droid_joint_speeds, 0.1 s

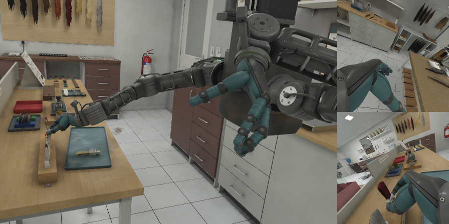R joints 70 38 -85 81 11 -82 162, 738 -320 91, 81 -1 -59, 1 -100 4, 13, tips 16 26 124, 15 64 125, 7 44 63, -10 43 56. L joints 17 100 11 131 -113 101 -16, 453 456 380, 81 1 -59, 25 -91 33, 96, tips 15 12 123, 21 -106 124, 4 -106 125, -13 -107 122. Torso joints 538. Base. Camera 692 826 512, -36 -89 -28, -93 36 8

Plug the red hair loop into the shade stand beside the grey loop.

[-0.33, -0.07, 0.24, -0.08, -0.57, 0.11, 0.30, 1.00, 0.000, 0.000, 0.000, 0.000, 0.000, 0.000, 0.000, 0.000, 0.000, 0.000, 0.000, 0.000, 0.01, -0.03, -0.03, 0.01, -0.04, 0.01, 0.01, 0.00, 0.000, 0.000, 0.000, 0.000, 0.000, 0.000, 0.000, 0.000, 0.000, 0.000, 0.000, 0.000, 0.012, 0.000, 0.000, 0.00]
